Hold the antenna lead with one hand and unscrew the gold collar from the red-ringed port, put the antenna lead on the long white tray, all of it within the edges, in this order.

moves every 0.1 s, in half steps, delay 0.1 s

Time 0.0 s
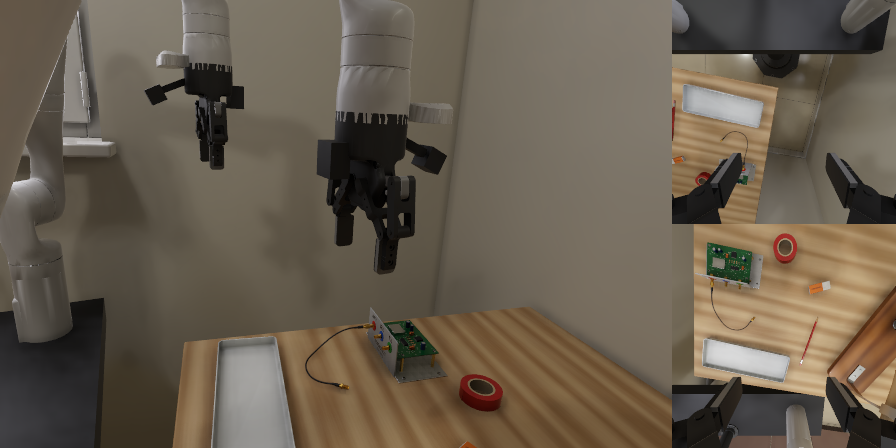C516 R514547361500600500544500410085e480469291 L453533428500600500456500590085e377457447

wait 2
Le502500508
hold
Le504500512
hold
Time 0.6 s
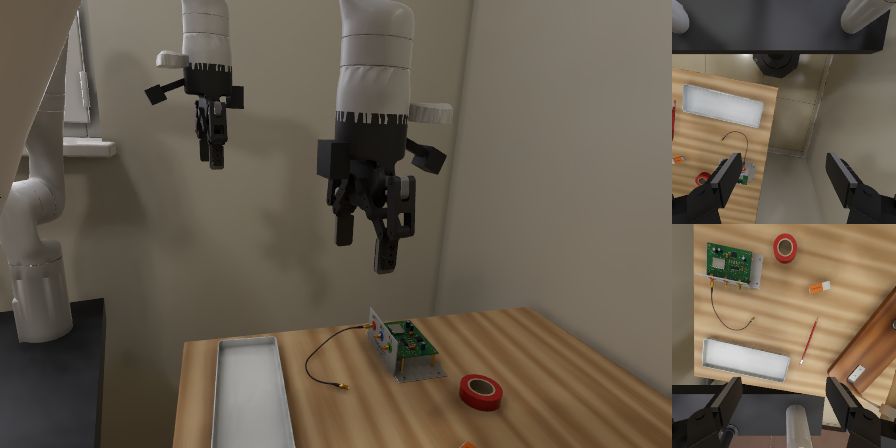C516 R514547361500600500544500410085e480469291 L453533428500600500456500590085e377457449

Le505500515
R500500500500500500460 L500500500500500500460
R498502503500500500460 L504502501500494500460
R497504508501502498460 L511504498500488500460
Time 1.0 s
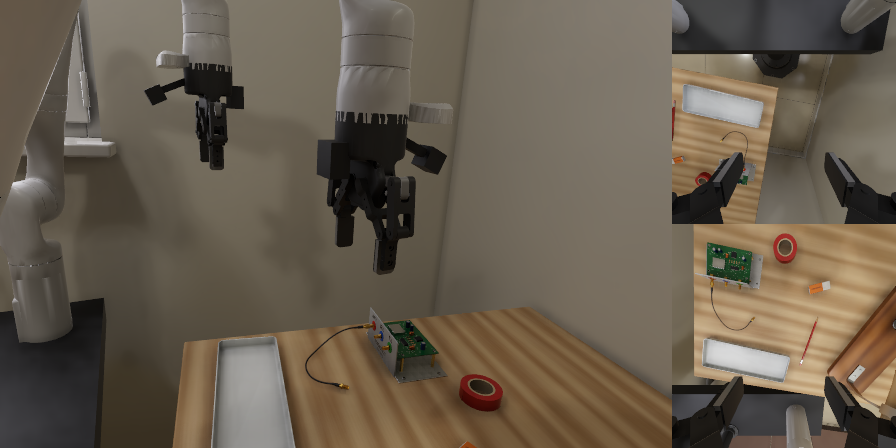C516 R514547362500600500544500410071e480469291 L453533428500600500455500589071e378457450

R495508516503502495460 L521510497500474500460
R489512524504502491500 L534516496500460500500
R484516532505504489500 L547524494500450500500
R482520538505504489500 L556528491500448500500
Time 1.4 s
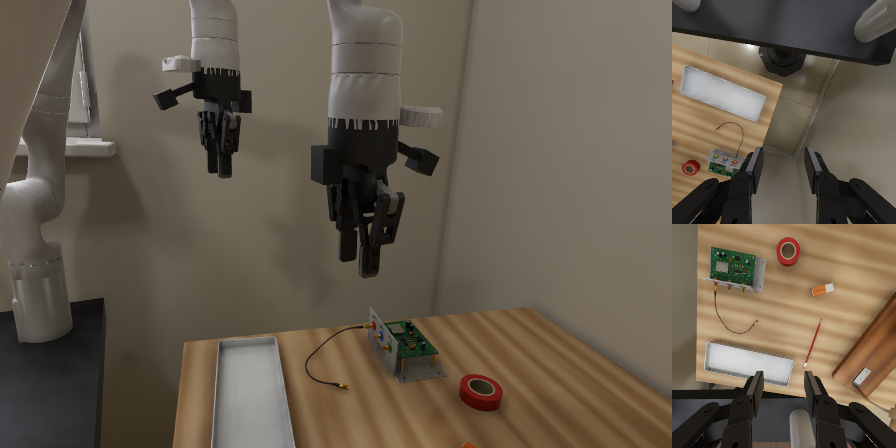C516 R512549366505600502542500409035e477467292 L459535427500600500435500576045e385459449

R482524543505504489500 L563530491500446500500
R478528552507504490500 L570536491500446500500
R477530557507504490500 L578540491499446497500
R478534560505504489500 L584544488499446497500
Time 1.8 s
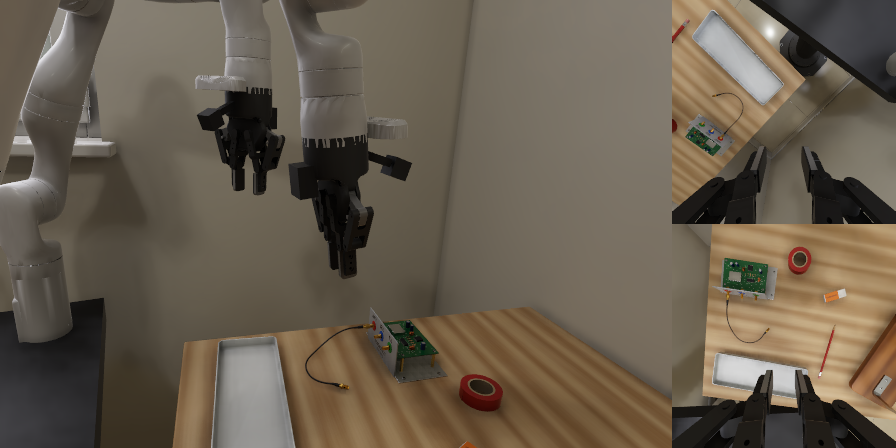C516 R507555376513599505539500408024e475466298 L473543425499600500410499544026e400465444

R476536563505504489500 L587548487500446500500
R477538561505504489500 L584550488500444500500
R479538558506504487500 L579548492501444498500
R481536555506504487500 L575544491499446497500
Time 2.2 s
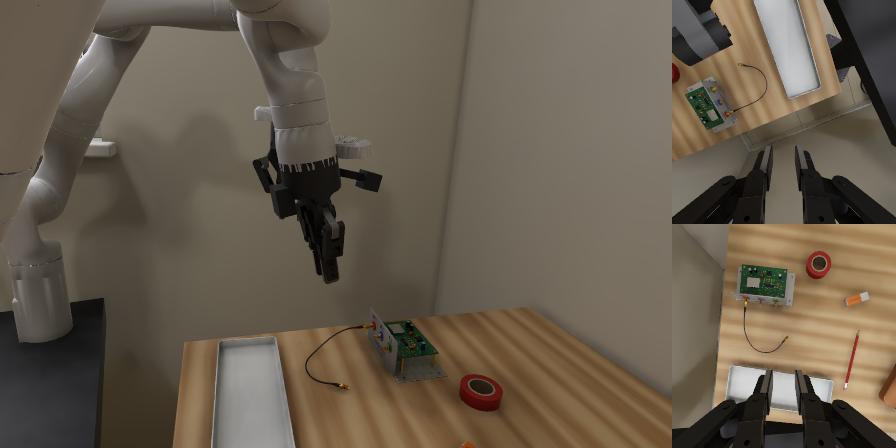C516 R502563389521597508536499407024e475466309 L492553423499600500400499502025e418477439

R486534548505504489500 L569546490499446497500
R489534546505502489500 L562544493499446497500
R481526552506500487500 L558546485501448498500
R492530538503504488500 L549544491502448501500
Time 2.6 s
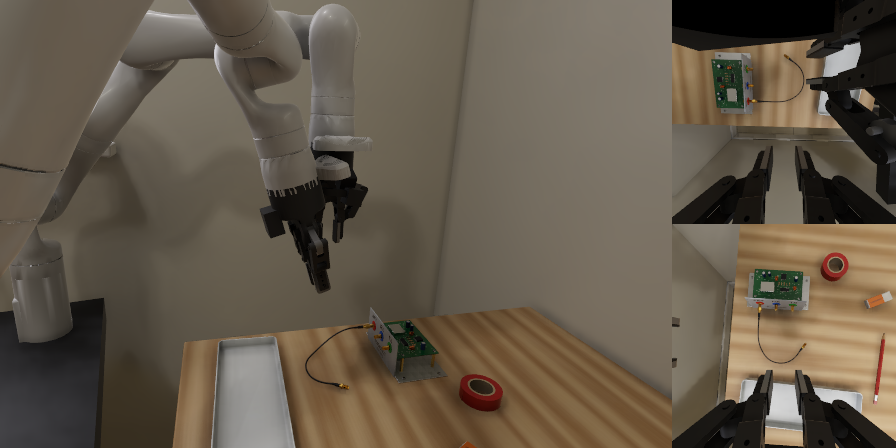C516 R499570400529595511534500406024e476467319 L506563421500600499408500462025e431489435

R500532533503504488500 L545536496500448500500
R498530532503502488500 L540538497500448500500
R490526537505500489500 L540536490499450497500
R489522531502500487500 L527534484502452501500
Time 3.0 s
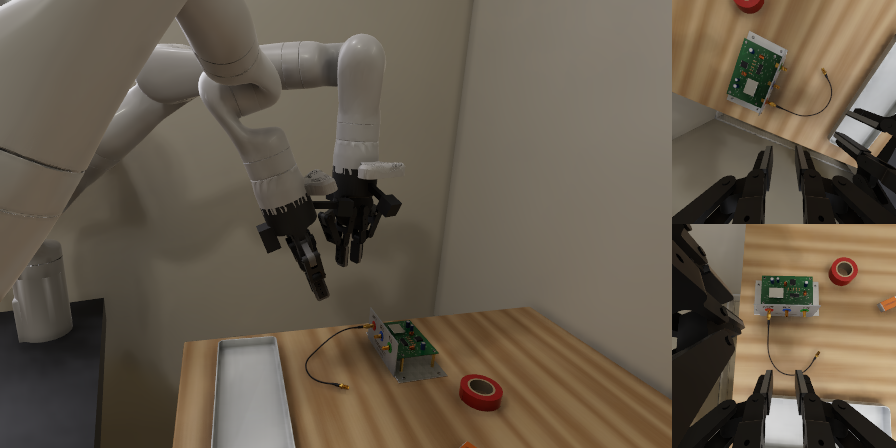C516 R499577407536592513530501405024e476469328 L516571420500600499430500429025e440501433

R509526515502504487500 L524532499503452499500
R506524516502502489500 L520530499500454500500e520530506
R505518515504502491500 L517526496500456500500
R508518510504504491500 L513524499500454500500
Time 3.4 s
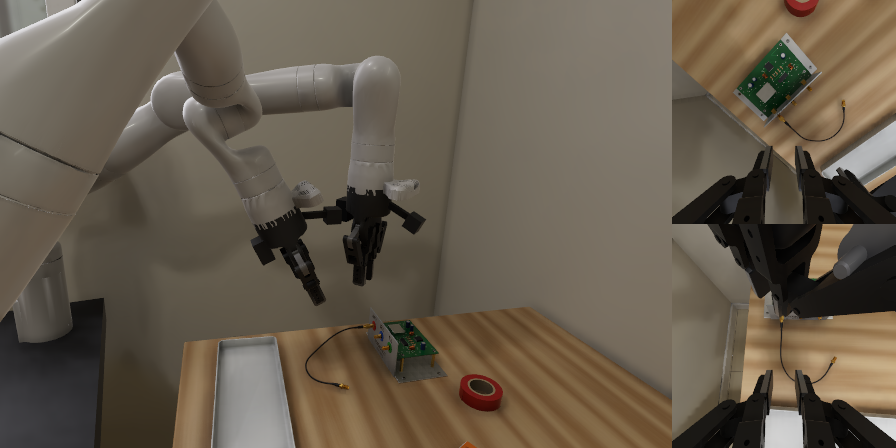C516 R500582412544589513528500404024e475471335 L521578419500600500459500409025e445509433

R503512507502502494500 L509522497501454498500e504508505
L507518500501454498500
R503500499 L504514501500460500500
L502508501500478500500
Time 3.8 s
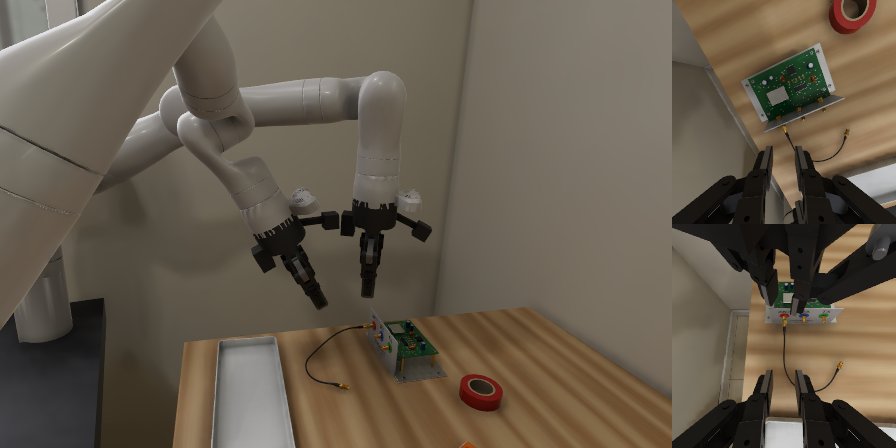C516 R501585413547587513527500404024e475472337 L523582419500600500493500400025e447511434

R500500500
hold
hold
R504506501501500498500 L500504500500492500494
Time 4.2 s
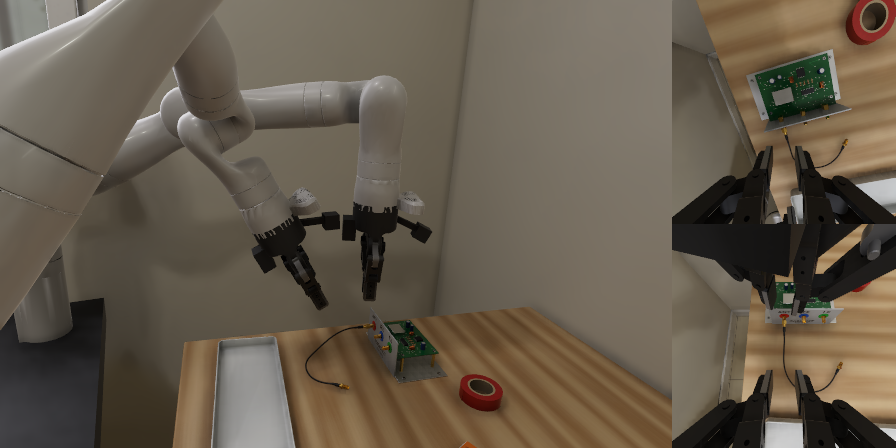C516 R501585413547587513527500404024e475472337 L523583419500600500499500400025e446511434

R508514503 L500510500498482499500
R516526505501502496500 L500520500498474499500
R523532505501502491500 L500526500500470500500
R526540505503502492500e516522530 L501532498500472500500
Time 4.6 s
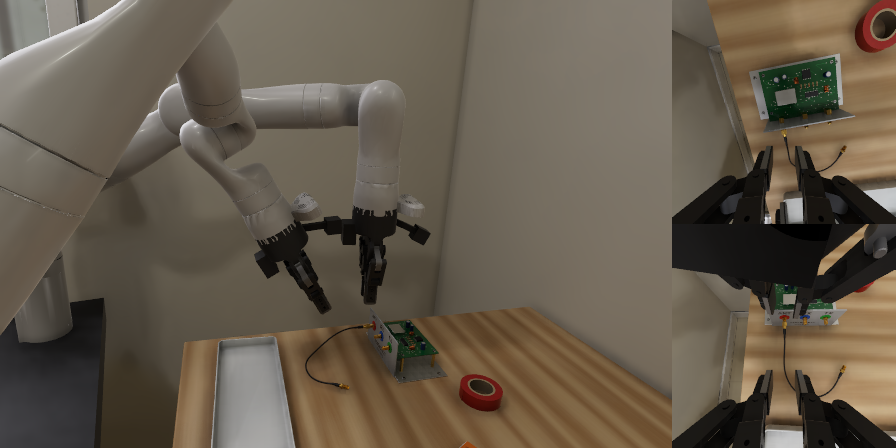C516 R503588414550586513526500403024e476474341 L523586419500600500514500401018e446510433

R527540506503502492500 L501536498500480500500
R527540510503502492500 L500538500500490500500
R523536508503502492500 L498536499
R518528505502502494500 L499534497
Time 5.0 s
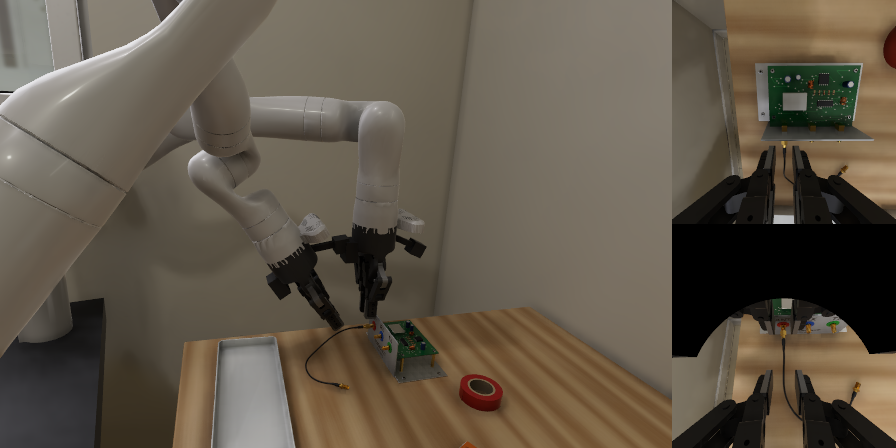C516 R509597415555582514524500403024e479480348 L523594419500600500527500404019e446511433

R511518502501500496476 L501530498
R506506502 L500522500
L500512500
L500504500
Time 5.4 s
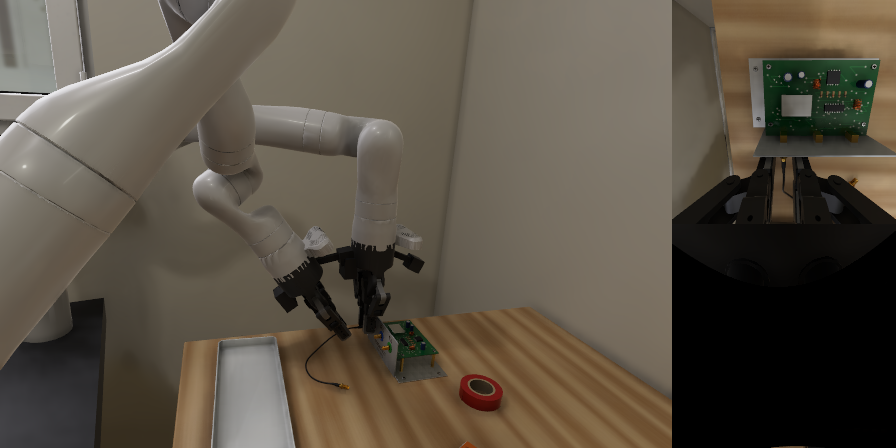C516 R512601416557581514524500403024e480481350 L523600419500600500527500404019e446511432

R500500500
hold
L500500500500500500481
L500500500
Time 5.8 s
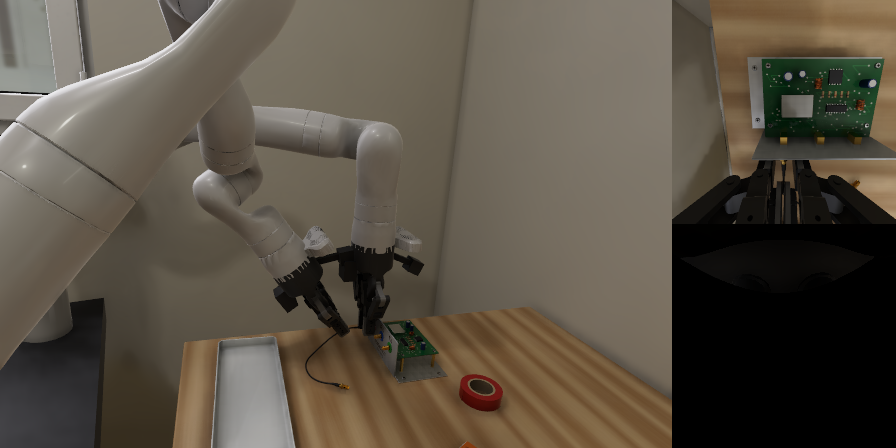C516 R512601416557581514524500403001e480481350 L523600418500600500527500404019e446511432

hold
hold
hold
hold
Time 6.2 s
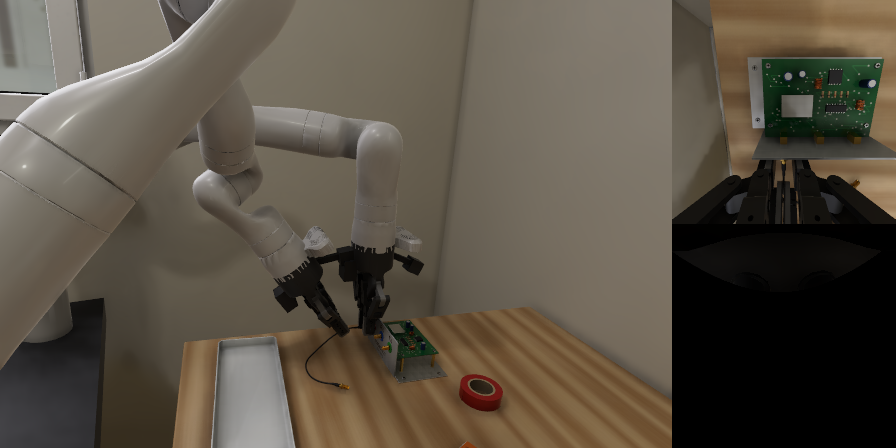C516 R512601416557581514524500403001e480481350 L523600419500600500527500404008e446511432

hold
hold
hold
hold
L500500500497500498500
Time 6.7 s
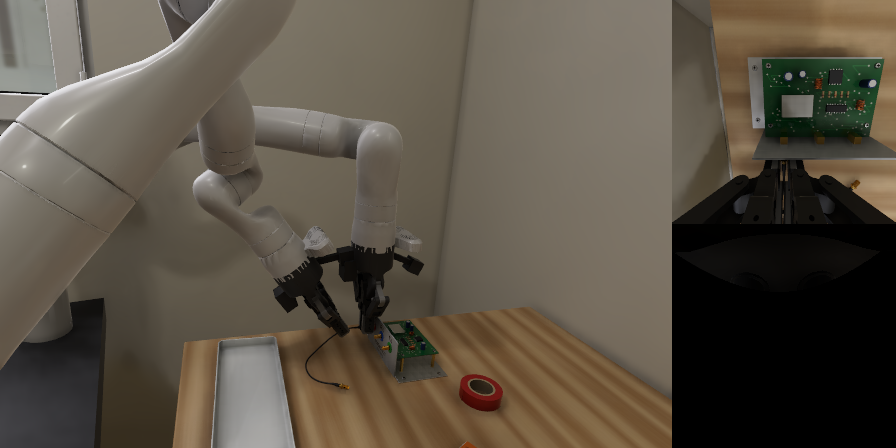C516 R512601416557581514524500403001e480481350 L523600419500600500527500404007e446511432

L500500500491500496500
L500500500480500494500
L500500500471500493500
L500502500465500492500
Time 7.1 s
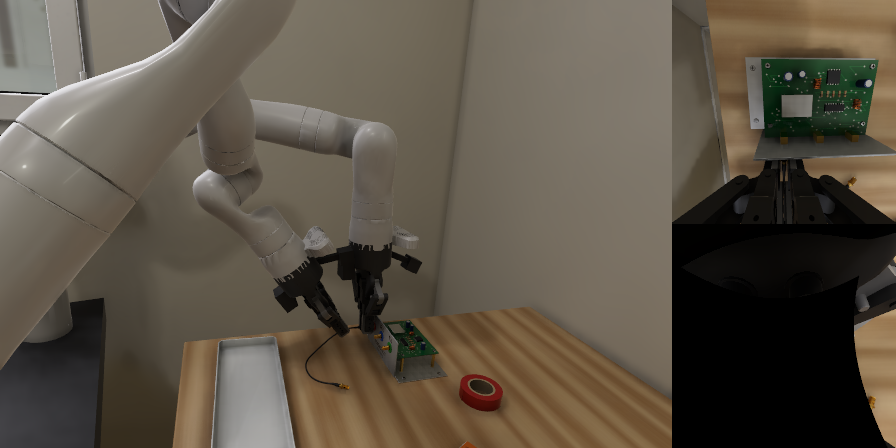C516 R511601416557581514524500403001e480481350 L523600419504599489526488404007e443504440

L500502500462500489500
L500502500459500490500
L500502500461500491500
L500502500461500491500
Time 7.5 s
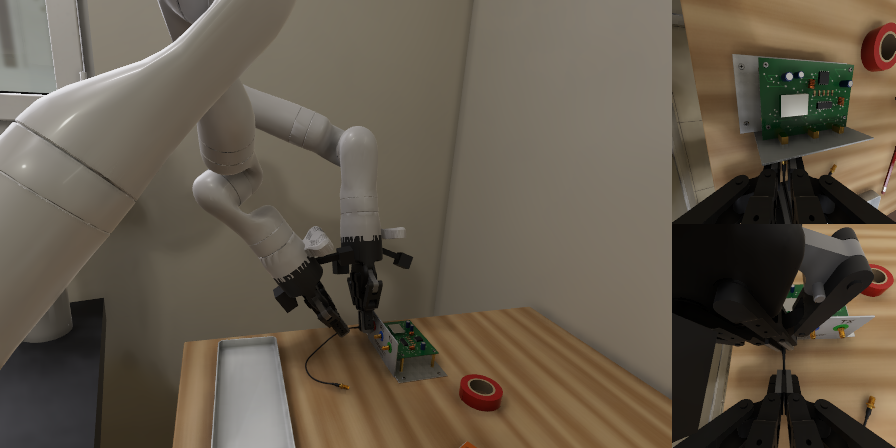C516 R512601416557581514524500403001e480481350 L523600419511591460524458413007e440499460

L500502500462500489500
R500500500 L500502500462500489500
L500502500461500491500
L501502498463500490500
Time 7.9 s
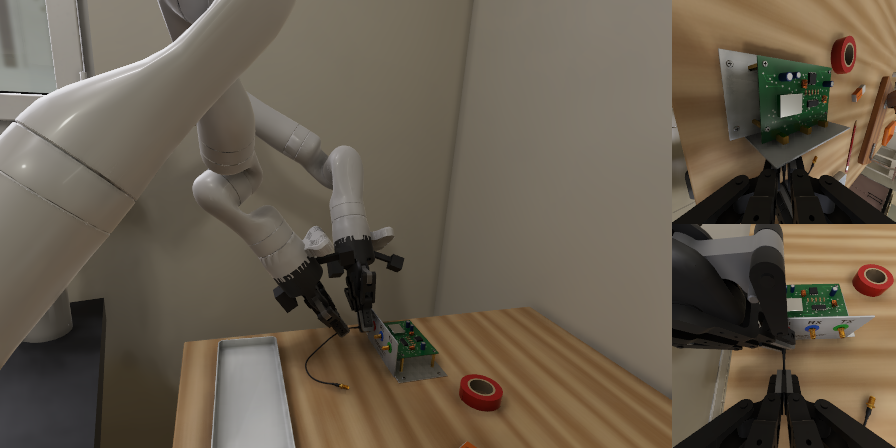C516 R511601416557581514524500403001e480481350 L523600419519573434519432430007e440505481

L501502498469500492500
L501500498480500494500
L501500498488500497510
L501500498498500499509
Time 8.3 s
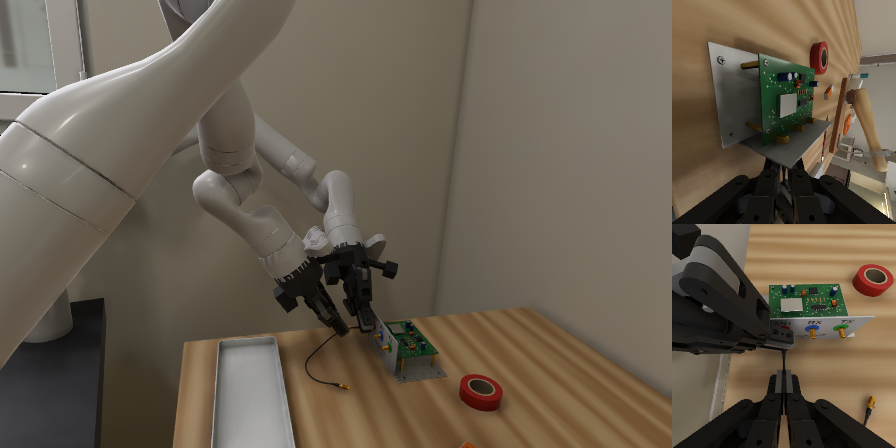C516 R511601416557581514524500403001e480481350 L523601419523557421515418445007e440512492

L501500498506500502500
hold
hold
hold
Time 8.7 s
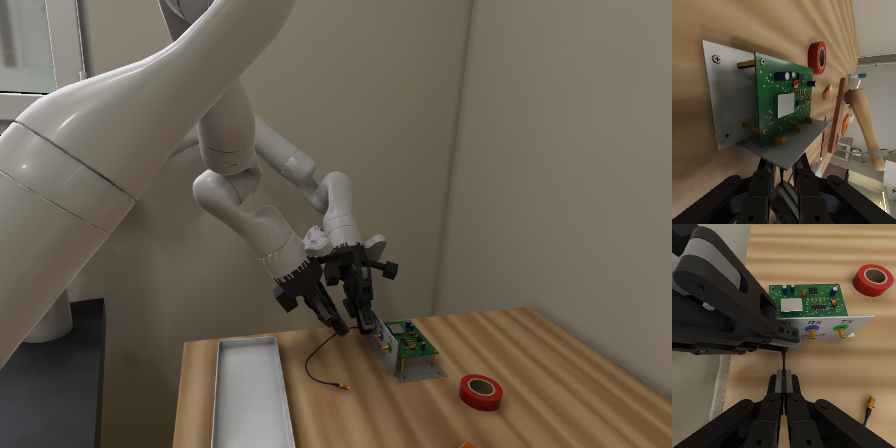C516 R511601416557581514524500403001e480481350 L523601419522558422516419444016e440511491

hold
hold
hold
L498500499524500506500
L498500499546500513500
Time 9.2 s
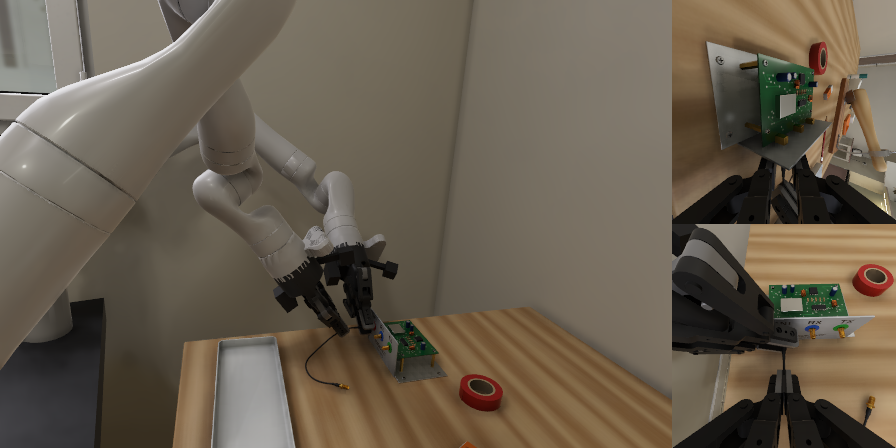C516 R512601416557581514524500403001e480481350 L523601420522560423517420442016e440508486

L500494493552502515500
L502502504554500516500
L503496499555500514500
L502494494558500514500
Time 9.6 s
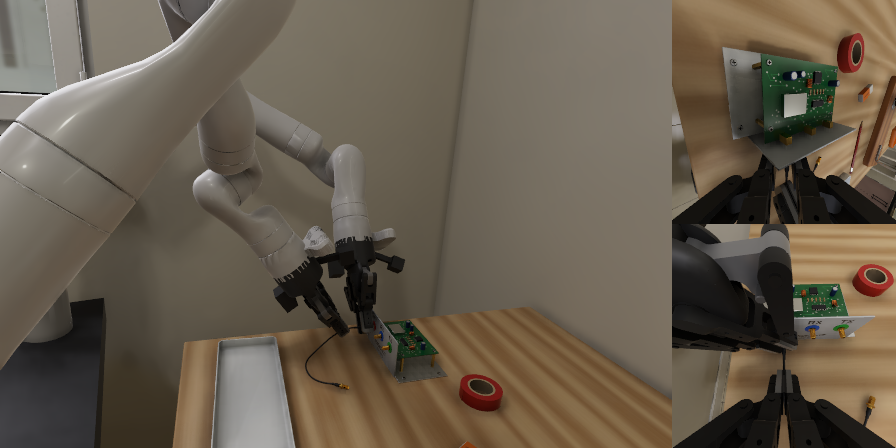C516 R511601416557581514524500403001e480481350 L523601419513586451523449417016e441500460

L502500497557500515500
L502500497552500515500
L499502497551500514484
L499500497539500509500
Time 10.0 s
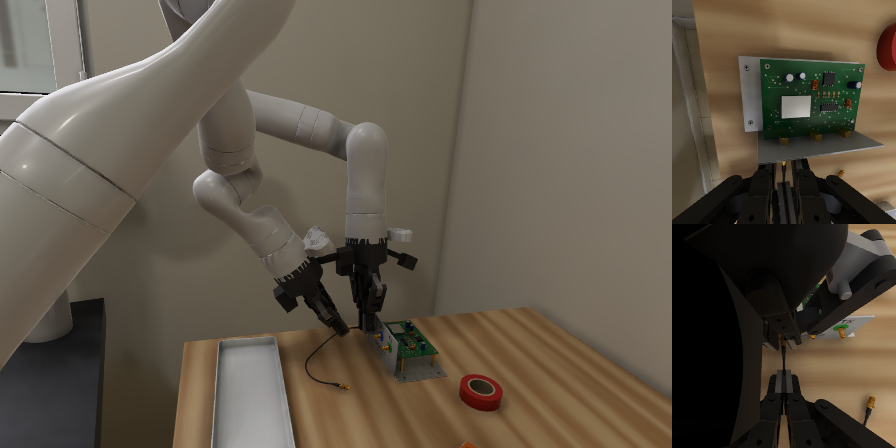C516 R511601416557581514524500403001e480481350 L523600419503599487527487405016e445507437

L498502496524500506500
L499502504500500500500
L499504497476502494500
L499502502459500490500
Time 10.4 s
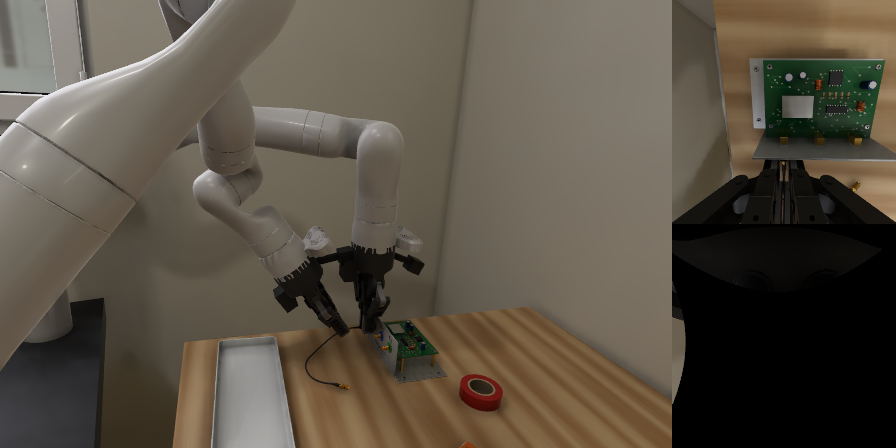C516 R511601416557581514524500403001e480481350 L523600419502600497527496404007e445507436

L497504501448500488500
L498504499445500486500
L498504499445500486500
L498504499447502487500
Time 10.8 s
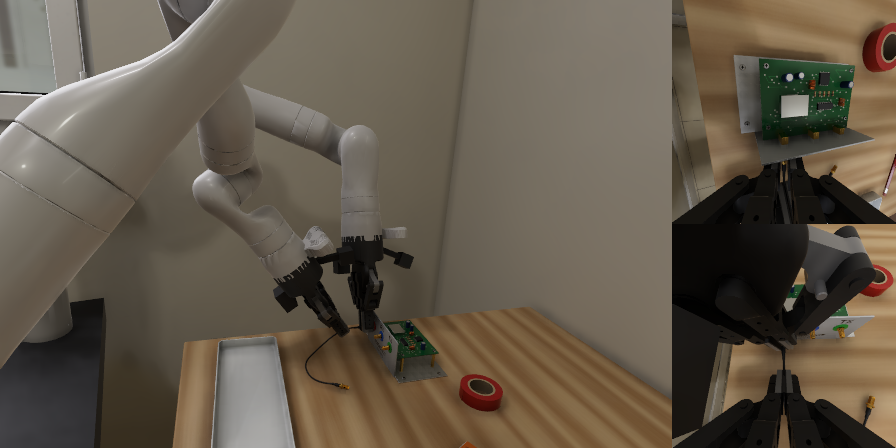C516 R511601416557581514524500403001e480481350 L523600419512590459524457413007e440499462

L498504499448502488500
L498504496451500487500
L499502497457500489510
L499502497473500494509
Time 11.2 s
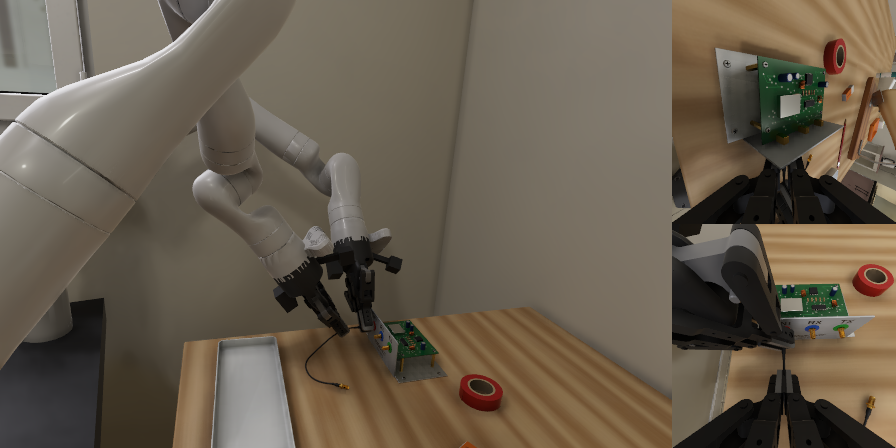C516 R511601416557581514524500403001e480481350 L523600420521566428518425436007e439508487

L499502497496500499500
L499502494526502507500
L499498497546502513500
L502492497552500515500
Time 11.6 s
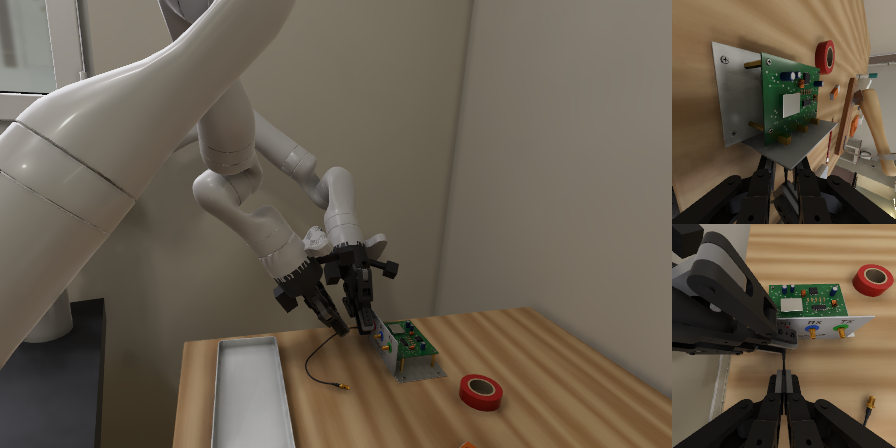C516 R511601416557581514524500403001e480481350 L523601419519569431518428433016e440504478

L501500503555498514500
L501498498557500515500
L502494497558500516500
L503498499557500515500
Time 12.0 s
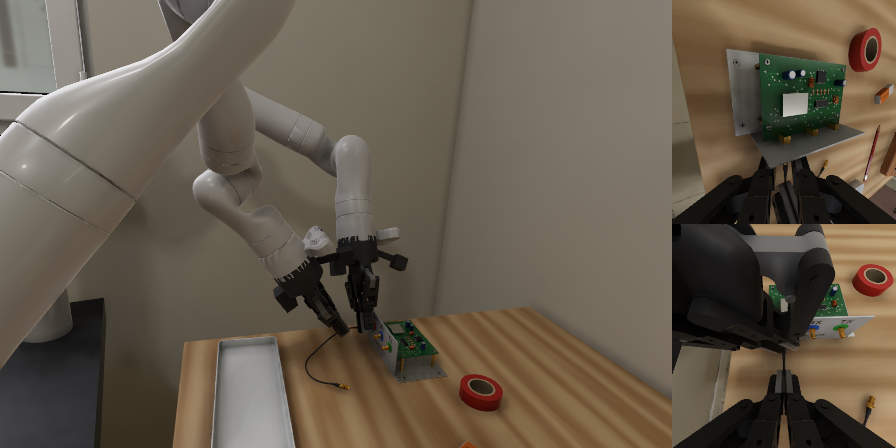C516 R512601416557581514524500403001e480481350 L523600419510592463525462411016e442500452

L501502498551500514500
L499502497547500512484
L499500497535500508500
L499500497518500505500
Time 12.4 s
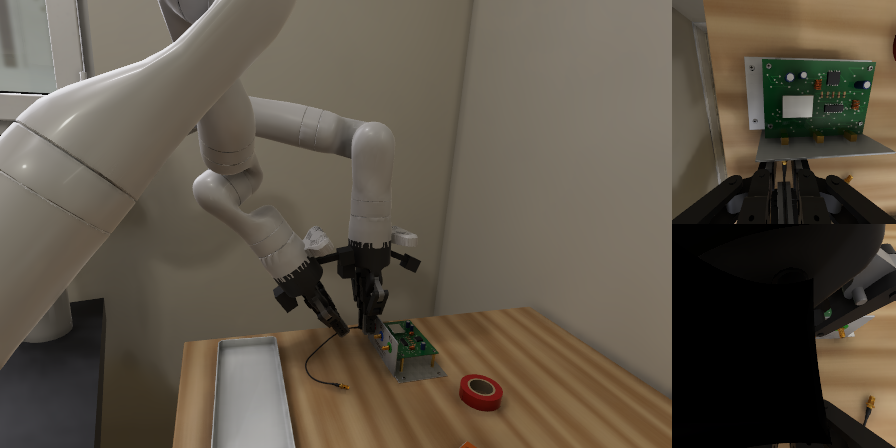C516 R511601416557581514524500403001e480481350 L523600418501600497527497404016e446511433

L501502506494500498500
L500502500469502492500
L499502502455500488500
L497502501447500487500
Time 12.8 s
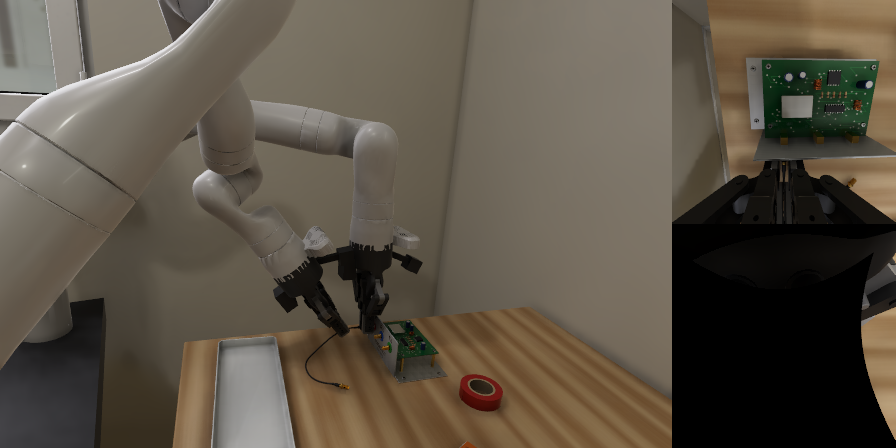C516 R511601416557581514524500403001e480481350 L523600419504599487526486405007e443503443

L498502499442500486500
L498502499445500486500
L498504499448500485500
L498504499449502486500
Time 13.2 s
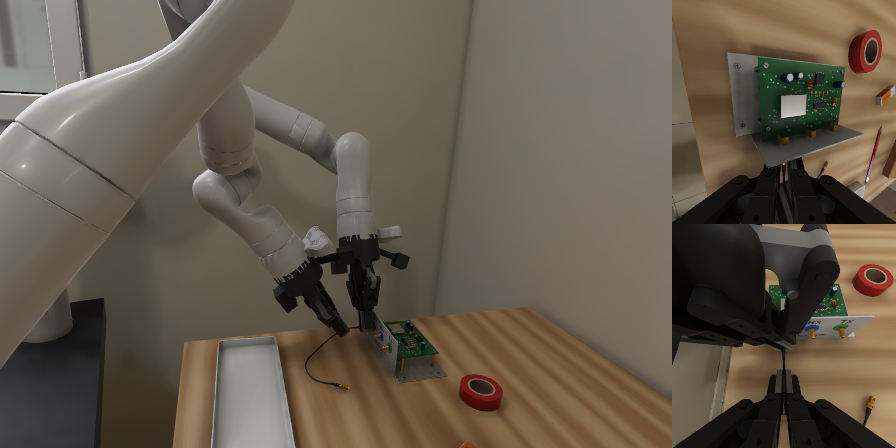C516 R511601416557581514524500403001e480481350 L523600419516584447522445419007e440500471

L498504499450502489510
L498502499461500491509
L498500499477500495500
L498500496506500502500
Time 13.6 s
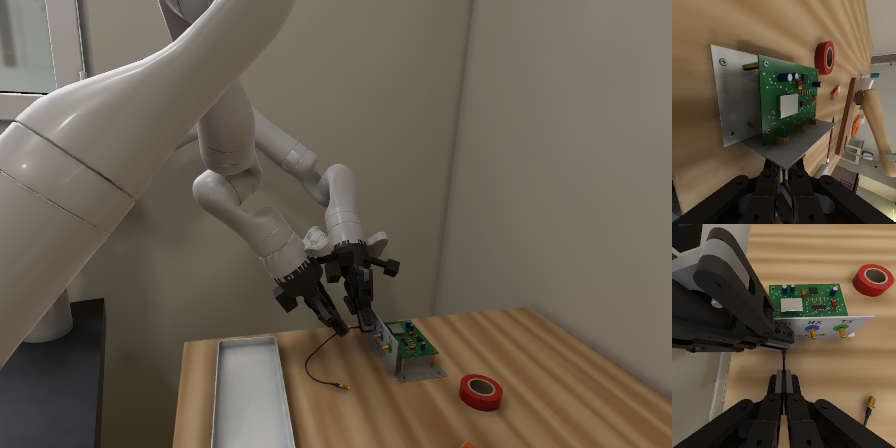C516 R511601416557581514524500403001e480481350 L523601419522560423516420442007e440511491

L498500496534500510500
L499500494550500515500
L499500497552500515500
L502496501555500514500
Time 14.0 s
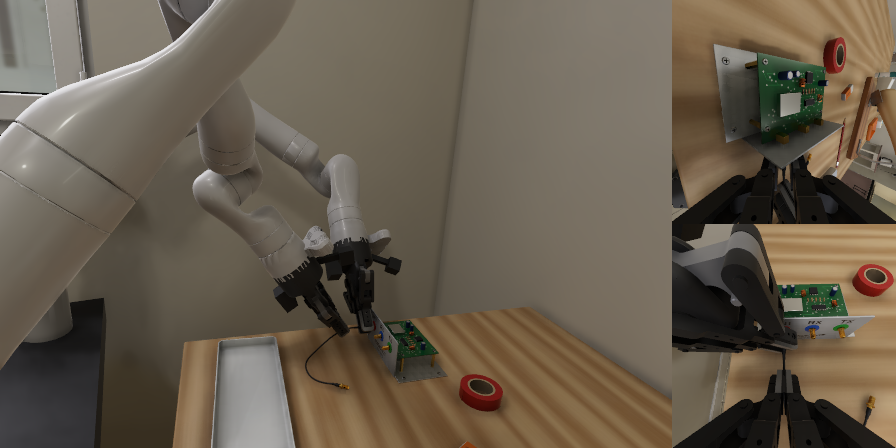C516 R511601416557581514524500403001e480481350 L522601419516578440522438425016e440501470

L502496501557500515500
L503496495557502515500
L503498499555500514500
L501500498552500512500
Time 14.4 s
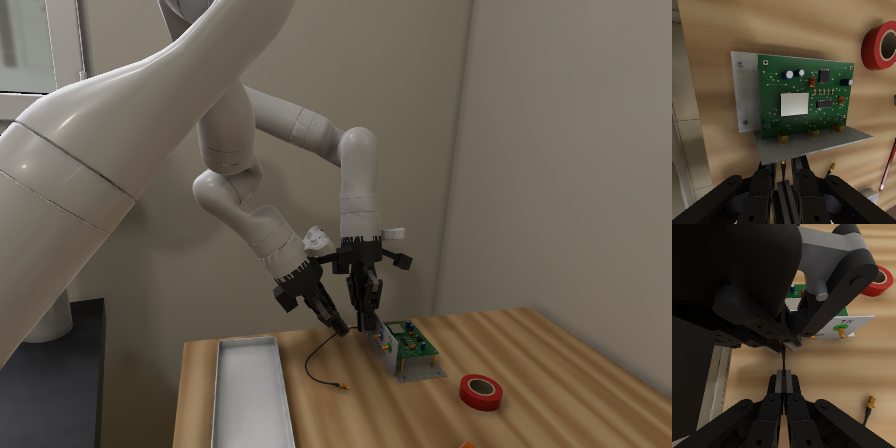C516 R511601416557581514524500403001e480481350 L523600419506597475526474407016e443503445

L502500497546500511484
L501500498531500508500
L499500502517500504500
hold
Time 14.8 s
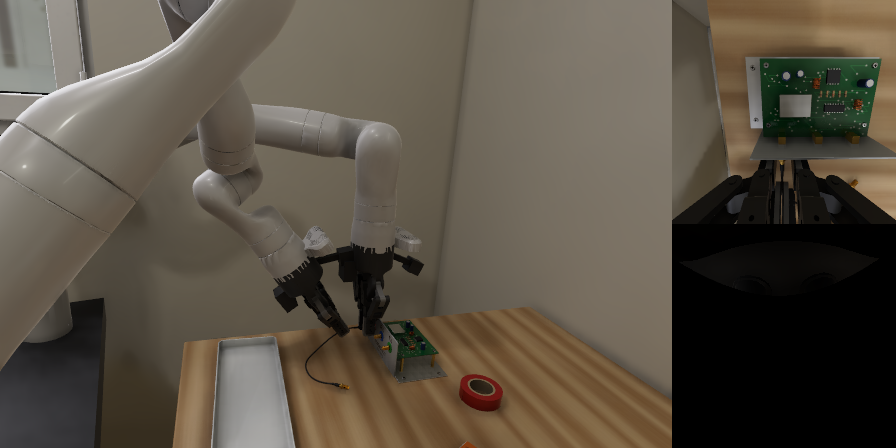C516 R511601416557581514524500403001e480481350 L523600419500600502527502404016e447512432

L499500497502500501500
hold
hold
hold
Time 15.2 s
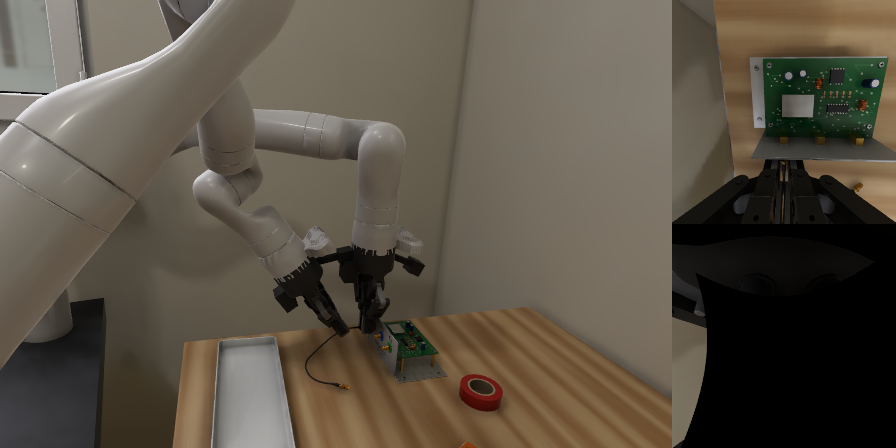C516 R511601416557581514524500403001e480481350 L523600418499600503527503404007e447513431

hold
L500500500482500495500
L500500500463500490500
L499502502453500488500
L500502500448500488500
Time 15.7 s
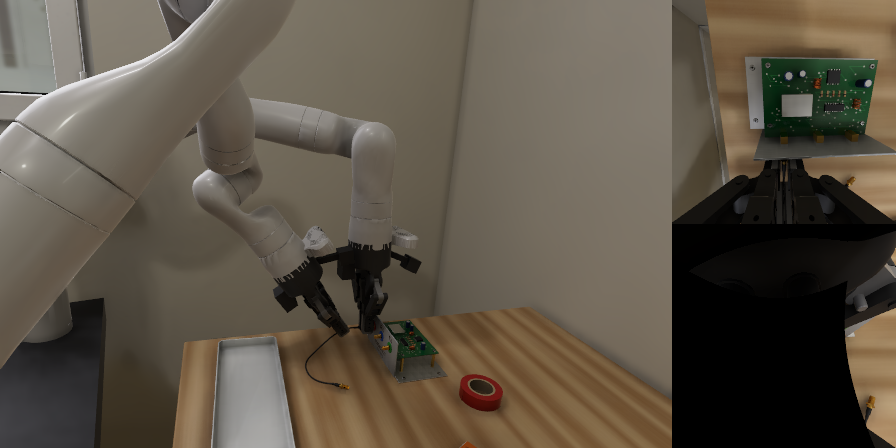C516 R511601416557581514524500403001e480481350 L523600419505599485526484405007e443502444

L500502500445500486500
L500502500445500486500
L500502500447500487500
L498502499449500486500
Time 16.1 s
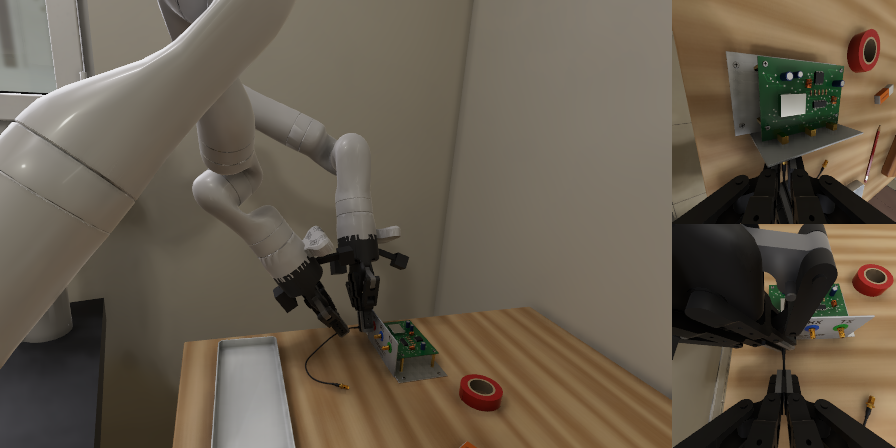C516 R511601416557581514524500403001e480481350 L523600419515583446522444420007e440501472

L498502499451500487510
L501502498463500490509
R500500500 L501500498482500495500
L499500497509502504500
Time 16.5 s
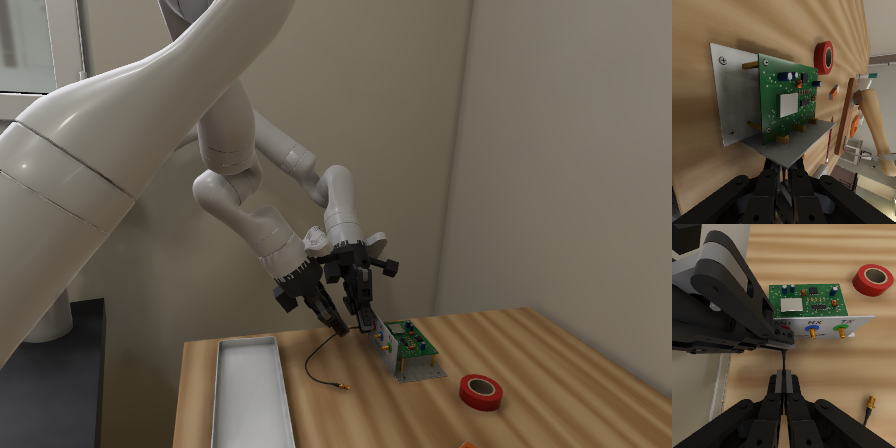C516 R511601416557581514524500403001e480481350 L523601419522560423516420442007e439511491

L499500497536502511500
L501498496551500514500
L502500501555498514500
L502498501555500514500
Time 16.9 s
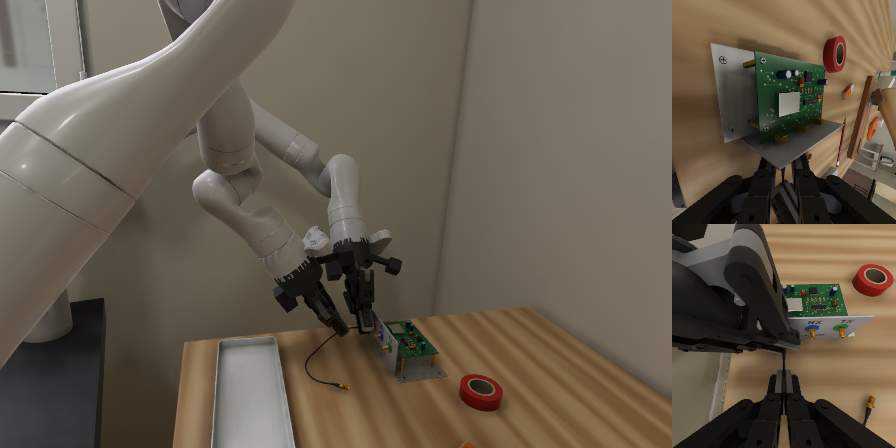C516 R511601416557581514524500403001e480481350 L523601419517579441521438424016e440501470

L501496498557500515500
L501496498558500516500
L502498497555500514500
L503502499551500514500
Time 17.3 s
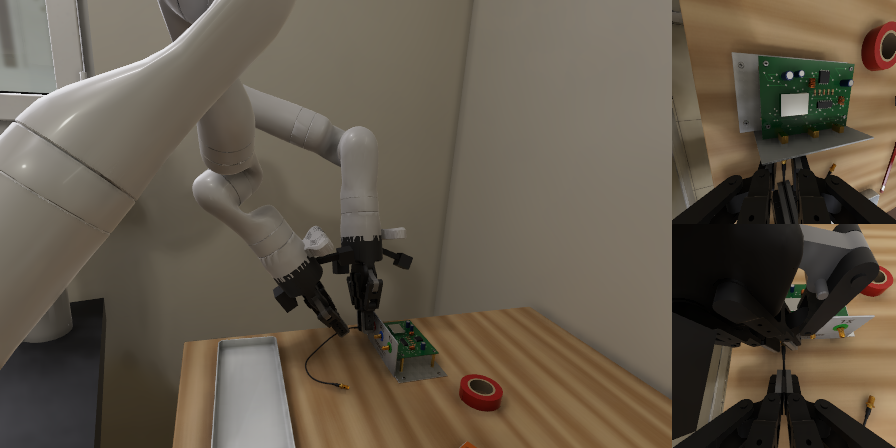C516 R511601416557581514524500403001e480481350 L523600418506597476526475407016e443503444

L502500501545500512484
L498500499531500508500
L498500499509500501500
L501502506484500495500
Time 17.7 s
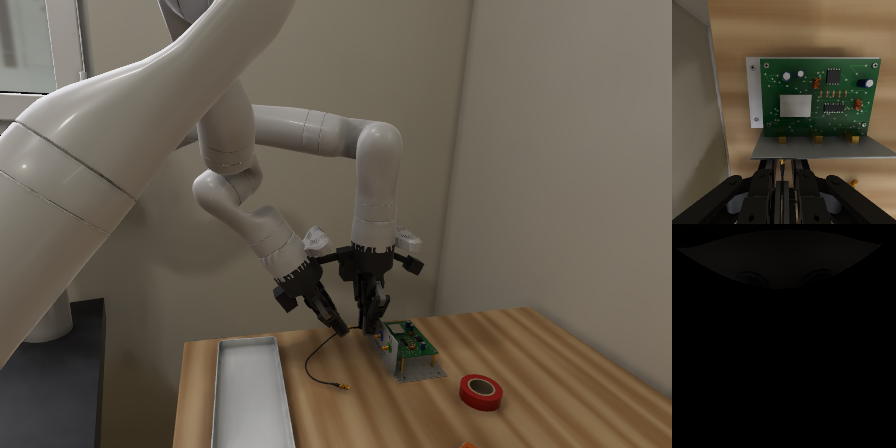C516 R511601416557581514524500403001e480481350 L523600418500600501527501404016e446511433

L499502504463500490500
L499498504449498486500
L499498502443500485500
L499498502442500484500
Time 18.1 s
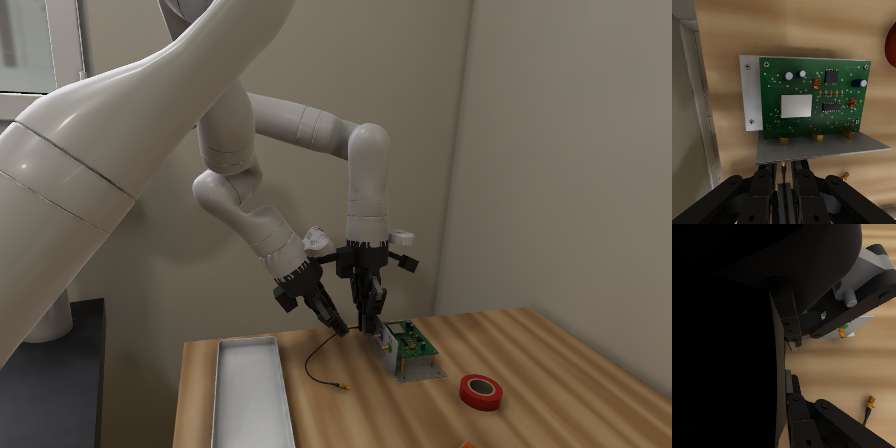C516 R511601416557581514524500403001e480481350 L523601419507596474526473407008e442501452

L499498502442500484500
L499498502445500486500
L499498502449500486500
L499498502453500488510
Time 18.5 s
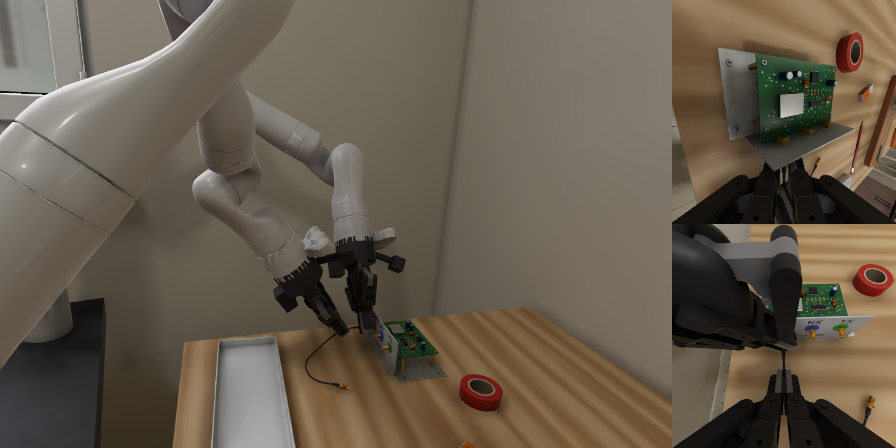C516 R511601416557581514524500403001e480481350 L523601419518575436520434428007e440505481

L501498503468500491509
hold
L499498502516500505500
L497502498539500513500
